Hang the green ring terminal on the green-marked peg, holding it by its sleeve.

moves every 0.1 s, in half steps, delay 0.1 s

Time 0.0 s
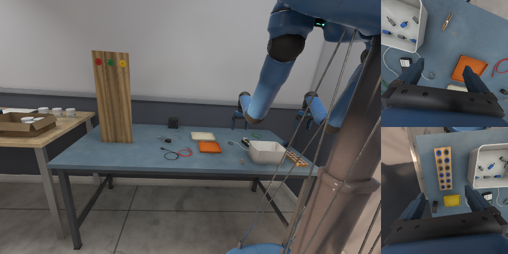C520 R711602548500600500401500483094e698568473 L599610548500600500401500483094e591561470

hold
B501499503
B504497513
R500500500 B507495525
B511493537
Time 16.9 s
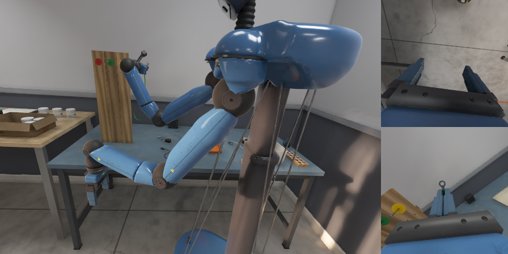C520 R430515547517505598590539482006e466579487 L411649407500600500498500400094e488600386

B522516529
B520514526
B518513523
B516511520
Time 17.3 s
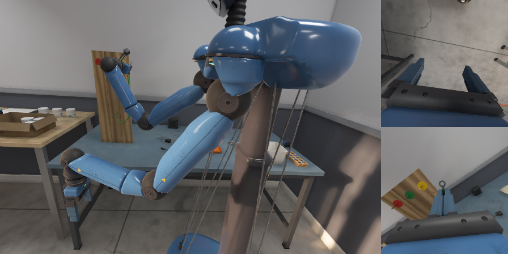C520 R411515529508505600592539490006e451579472 L403650388500600500506500400094e482600373

B513509516
B511507513
B508506510
B505504507
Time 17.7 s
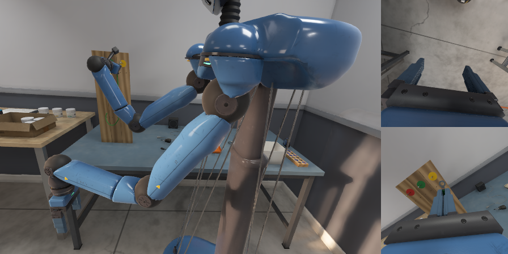C520 R400515518504505600592539495006e442579462 L400650377500600500511500401094e478600365

hold
hold
hold
hold
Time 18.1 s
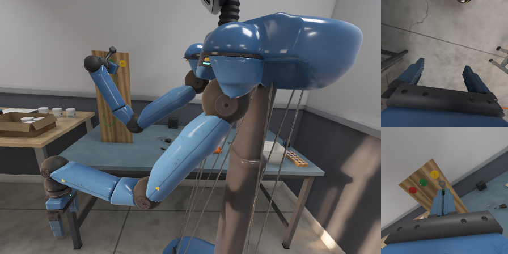C520 R399515516503505600592539495006e440579460 L399649375500600500512500401094e478600363

hold
hold
hold
hold
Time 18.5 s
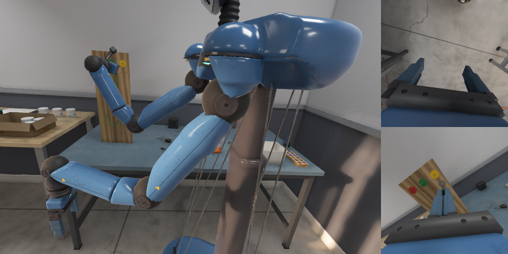C520 R399515516503505600592539495006e440579460 L399649375500600500512500401094e478600363

hold
hold
hold
hold
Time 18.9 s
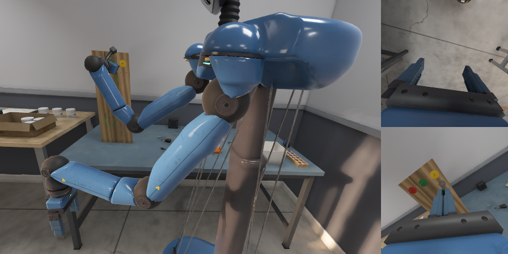C520 R399515517503505600592539495006e440579460 L399649375500600500512500401094e478600363

hold
hold
hold
hold
R485498516499498496500
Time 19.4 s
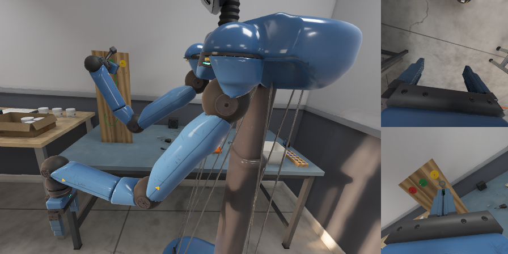C520 R399515517503505600592539495006e440579460 L399649375500600500512500401094e478600363

R465498535498496489500
R444498554495494480500
R428498567495492474500
R422500572495490472500
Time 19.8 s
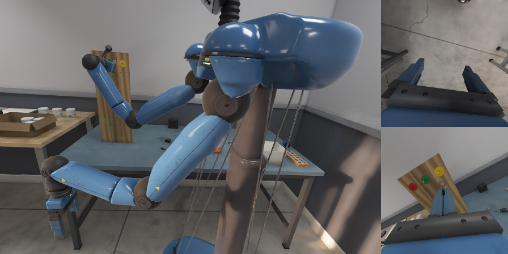C520 R389515525501508600596528497006e438575464 L399649375500600500512500401094e478600363

R425500572493490471500
R435498563494490473500
R447498549495490477500
R462498535496492484500
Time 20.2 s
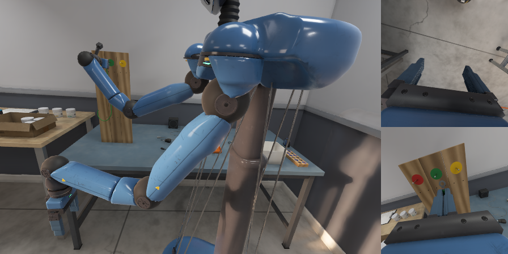C520 R374515540497512599600507502006e432565473 L399649375500600500512500401094e478600363

R475498523498494489500
R487498512
hold
R501498499500500500500
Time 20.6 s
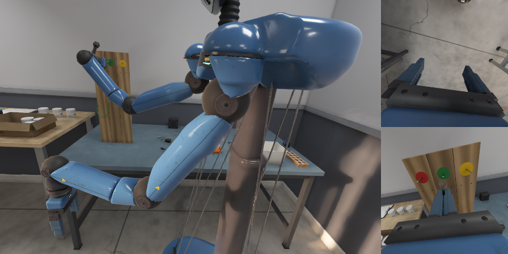C520 R369515545495514599600500505006e430560477 L399649375500600500512500401094e478600363

R501498499
hold
hold
hold
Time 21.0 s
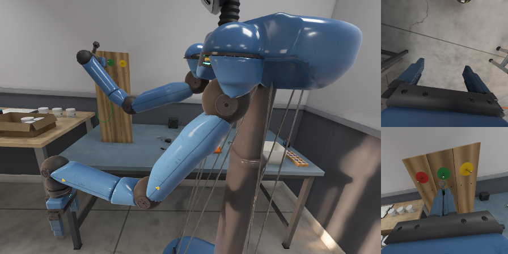C520 R369515545495514599600500505006e430560477 L399649375500600500512500401094e478600363

hold
hold
hold
hold
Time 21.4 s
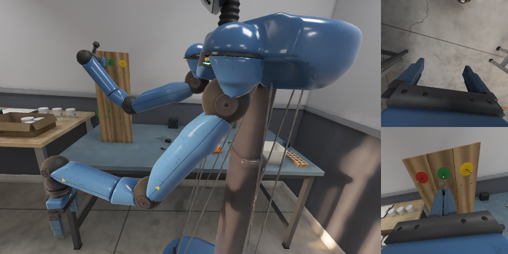C520 R369515545495514599600500505006e430560477 L399649375500600500512500401094e478600363

hold
R499500514
R500502530
R501504543
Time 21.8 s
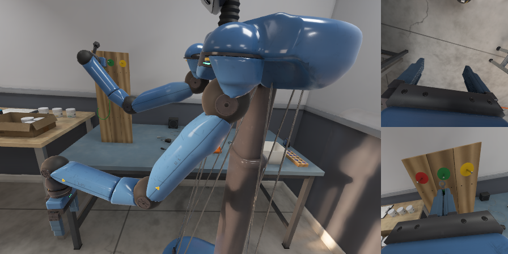C520 R369515547495514599600500505006e430560477 L399649375500600500512500401094e478600363

R501506545497500500500
R500506538
R500504527
R499502517
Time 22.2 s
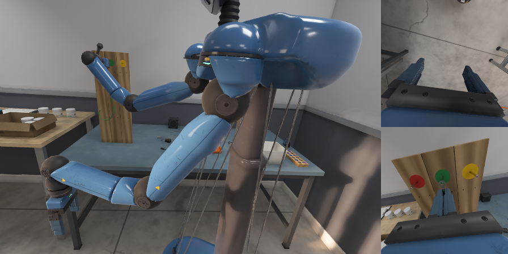C520 R369516556495515599600500505006e431559483 L399649375500600500512500401094e478600363

R501500510
hold
hold
R500498500500502500500
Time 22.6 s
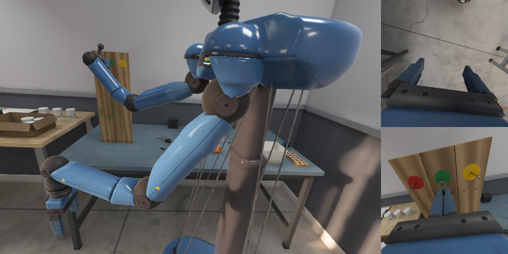C520 R369516558495515599600500505006e431559484 L399649375500600500512500401094e478600363

hold
hold
hold
hold
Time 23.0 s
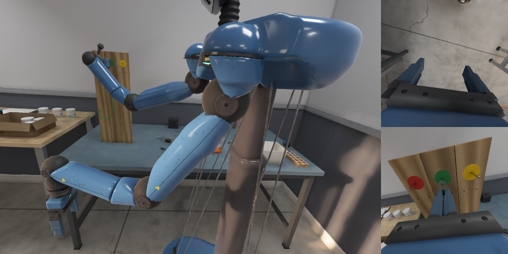C520 R369516558496515599600500504006e431558484 L399649375500600500512500401094e478600363

hold
hold
hold
hold
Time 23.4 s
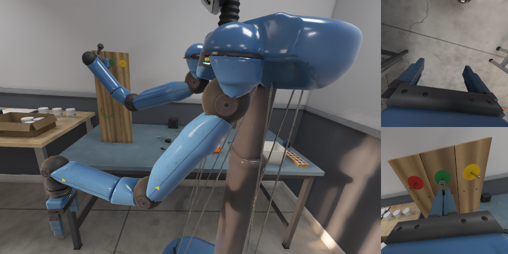C520 R369516558496515599600500504006e431558484 L399649375500600500512500401094e478600363

hold
hold
R501500501
R500502503
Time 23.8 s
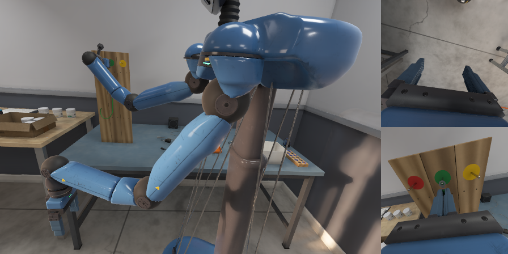C520 R369516558496515599600500504006e431558484 L399649375500600500512500401094e478600363

R500504506
R500502508
R501500510
R501500510
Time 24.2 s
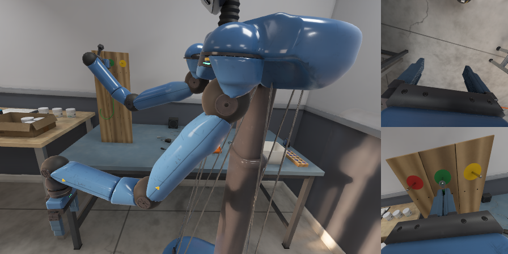C520 R368517559496515599600500504006e431558485 L399649375500600500512500401094e478600363

R501502516
R499502520
R499502523
R499502523
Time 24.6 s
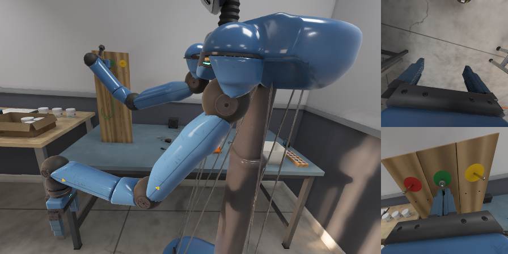C520 R368518563496515599600500504006e431558487 L399649375500600500512500401094e478600363

R501502518
R501500510
R501500504
hold
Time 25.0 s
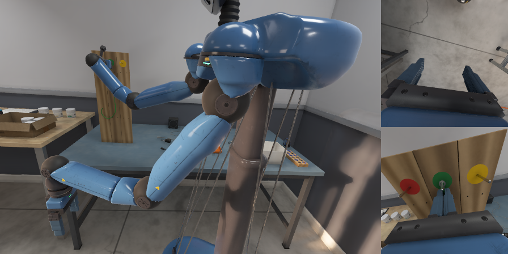C520 R368518566496515599600500504006e432557489 L399649375500600500512500401094e478600363

hold
hold
R500498500500500500540
R500498500500500500540
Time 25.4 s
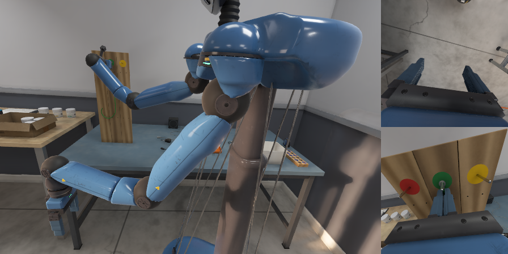C520 R368518566496515599600500504006e432557489 L399649375500600500512500401094e478600363

R501498499500500500540
R501500499500500500540
R501500499500500500530
hold
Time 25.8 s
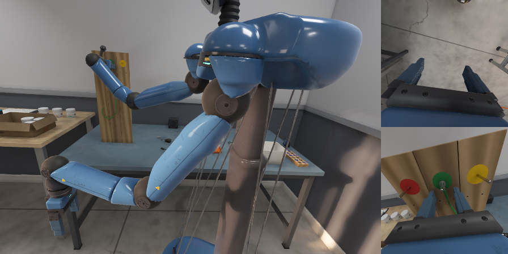C520 R368518566496515599600500504046e432557489 L399649375500600500512500401094e478600363

hold
hold
hold
hold
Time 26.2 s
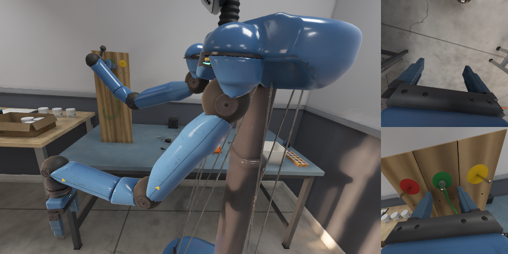C520 R368518566496515599600500504060e432557489 L399649375500600500512500401094e478600363

R500498497
R500498492
R502496476
R503492456
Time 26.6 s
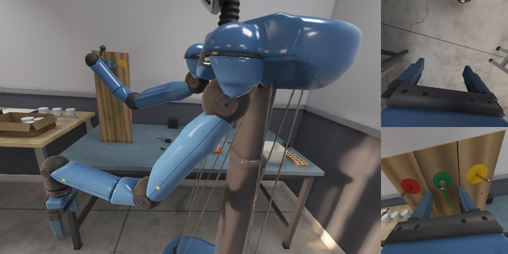C520 R368518565496515599600500504060e432557488 L399649375500600500512500401094e478600363

R504488436
R504486420
R504488422
R504490439
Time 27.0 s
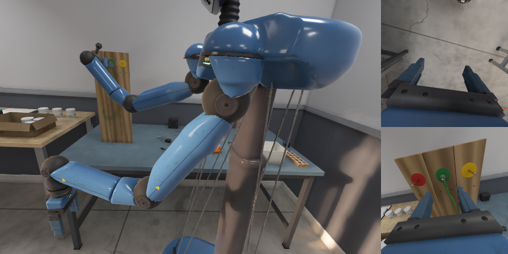C520 R369516550495515599600500505060e431559481 L399649375500600500512500401094e478600363

R503494465
R502496487
hold
hold
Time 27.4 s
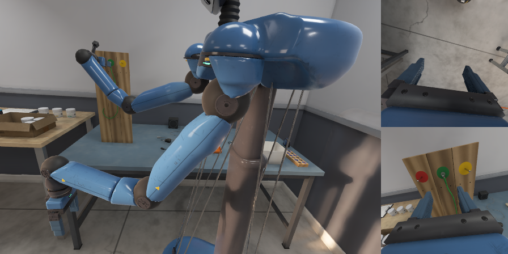C520 R369514543496515599600500504060e430560476 L399649375500600500512500401094e478600363

hold
hold
R500500500
hold
hold
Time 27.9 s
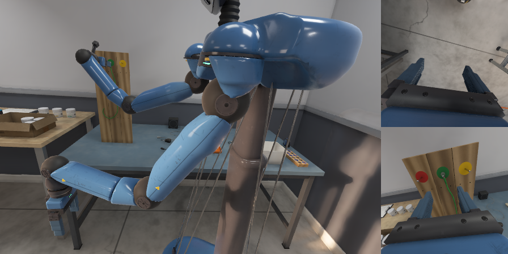C520 R369515543496515599600500504060e430560476 L399649375500600500512500401094e478600363

hold
hold
hold
hold
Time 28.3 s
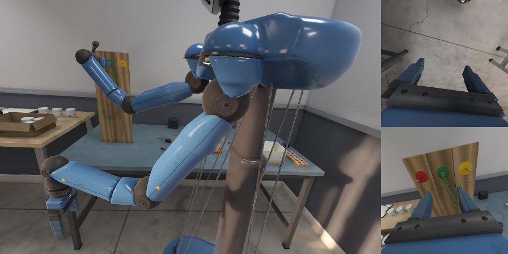C520 R369515543496515599600500504060e430560476 L399649375500600500512500401094e478600363

hold
hold
hold
hold
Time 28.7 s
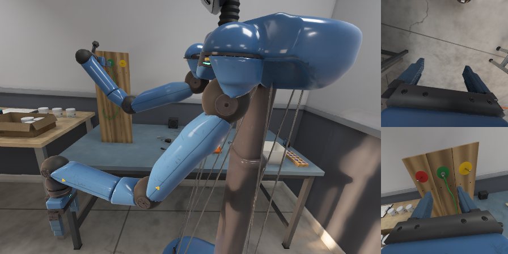C520 R369515543496515599600500504060e430560476 L399649375500600500512500401094e478600363

done
